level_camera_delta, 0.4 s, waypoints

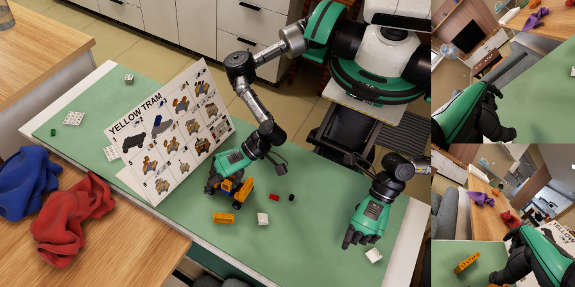R 16 872 530, -24 97 -9, -90 -26 -36, 51, tips 15 2 125, 15 91 126, 6 44 75, -10 40 66, -22 39 60. L 357 875 391, -1 100 0, 54 1 84, 48, tips 15 -4 124, 15 -89 125, 6 -44 74, -10 -41 66, -22 -39 59. Base. Camera 1017, 0 78 62, 100 0 0

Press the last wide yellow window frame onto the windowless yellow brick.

R508550461505547474501t500500500i500500500m499500500r500501500l500500500 L500500500500500500499t500500500i500500500m500500499r500501501l500501500 B500500500
